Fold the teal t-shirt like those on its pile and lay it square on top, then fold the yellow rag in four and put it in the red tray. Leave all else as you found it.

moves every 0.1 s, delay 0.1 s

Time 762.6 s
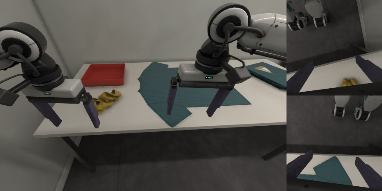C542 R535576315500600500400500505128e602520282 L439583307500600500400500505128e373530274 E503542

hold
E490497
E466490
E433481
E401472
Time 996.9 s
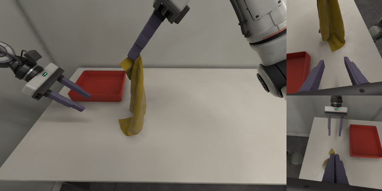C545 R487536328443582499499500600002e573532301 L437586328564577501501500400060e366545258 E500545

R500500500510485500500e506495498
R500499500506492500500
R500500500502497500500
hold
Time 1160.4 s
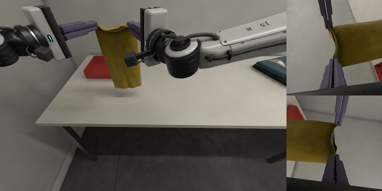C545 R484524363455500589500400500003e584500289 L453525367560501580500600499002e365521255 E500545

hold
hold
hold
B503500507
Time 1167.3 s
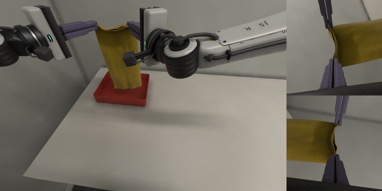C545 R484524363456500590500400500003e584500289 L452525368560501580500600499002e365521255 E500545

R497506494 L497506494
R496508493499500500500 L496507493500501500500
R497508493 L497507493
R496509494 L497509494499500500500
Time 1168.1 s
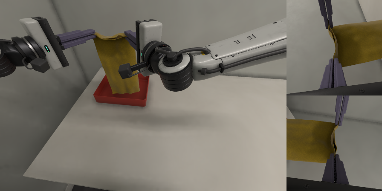C545 R481532359456502590500400502003e580503292 L450532363561502579500600498002e362527250 E500545

R497514500498500501500 L497515500498500501500
R497516502497500501500 L496516502497500500500
R497516503497500500500 L497516503497500500500
R498516503497500500500 L498516503497500500500
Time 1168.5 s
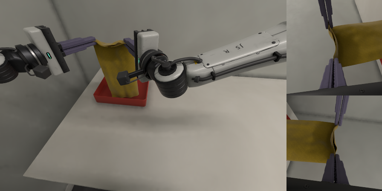C545 R480538359456505590501400506003e578506294 L448538363561505579499600494002e362530250 E500545

R499515504497500500500 L499516504496500501500
R500515507496500500500 L500514507496500501500
R501514510496500501500 L501513510496500501500
R502513513495500501500 L502514513495500500500
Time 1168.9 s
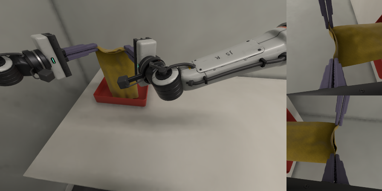C545 R479545361456510589501401511003e578509296 L448545366561510578499599488002e363529253 E500545

R502513515495500500500 L502513516495500500500
R502512517495500500500 L501513517495500501500
R502512518495500501500 L501513518495500501500
R502513517495499501500 L502513517496499501500
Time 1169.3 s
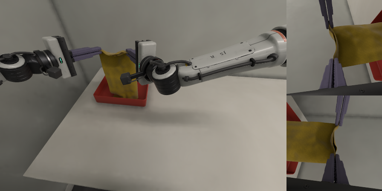C545 R480550368456516588502402518003e578511296 L449550373562516577498598481002e366528260 E500545

R502513516495499500500 L502513517496499501500
R502513515496500500500 L501513516496500500500
R502513515496500500500 L501514515495500500500
R502513515496500501500 L501513515495500501500
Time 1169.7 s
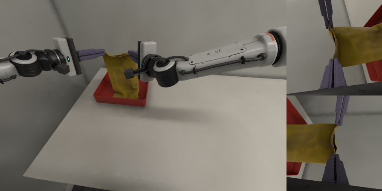C545 R481556376456521587502403525003e577514297 L449556380561521576498597475002e370528266 E500545

R502512515496500501500 L502512515496500501500
R502513515496500500500 L502512515496499500500
R501512515496500500500 L501513515496499500500
R502512514496500501500 L501513515496500501500
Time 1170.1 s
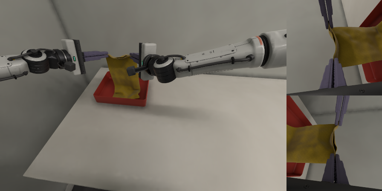C545 R482562383455527585503405531003e576516298 L450562388561527575497595468002e374528273 E500545

R502512513496500500500 L502512514496500501500
R501512513496500500500 L501512513496500500500
R501512513496500500500 L500512513497500500500
R502512513496500501500 L501512513497500501500
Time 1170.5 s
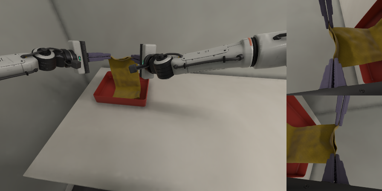C545 R482567388455531584503407536003e573518299 L451567393561531573496593463002e379530278 E500545

R502511512496500501500 L502512512497499501500
R502511511497500500500 L501511511497499500500
R501510511497500500500 L500511511497500500500
R501510511497500500500 L501510510497500501500
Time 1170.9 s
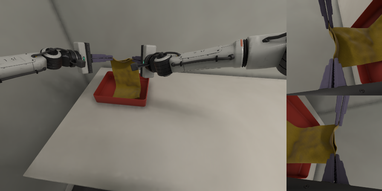C545 R483573394455535582504409542003e571520300 L451573399561535571496591459002e383532283 E500545

R501510510497500500500 L502509510497500501500
R502509509497500500500 L501509509497500500500
R502509508 L501509509497499500500
R500508508498500501500 L500508508498499500500
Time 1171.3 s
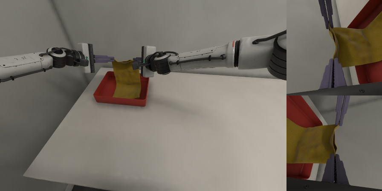C545 R483576398455538581504411545003e568521301 L452576402561538570496589455002e388533286 E500545

R500508507498501501500 L501507507498500501500
R501506507498501500500 L500507507498500501500
R501505505498500500500 L501507506498500500500
R501503503 L500504504
